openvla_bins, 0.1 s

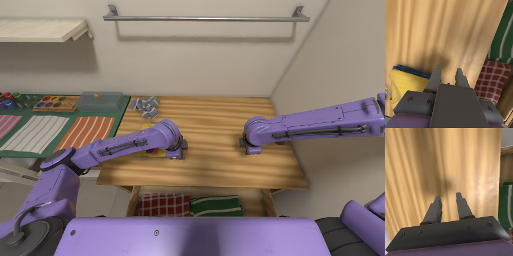R 252 92 609, 20 40 90, 3 91 -41, 36. L -48 111 595, 19 44 88, 2 89 -46, 36. Base. Head 0 54. Camera 1460, 0 -58 -81

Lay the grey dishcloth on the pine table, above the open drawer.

128 128 128 128 128 128 98 120 118 127 129 123 120 106 128 128 128 128 128
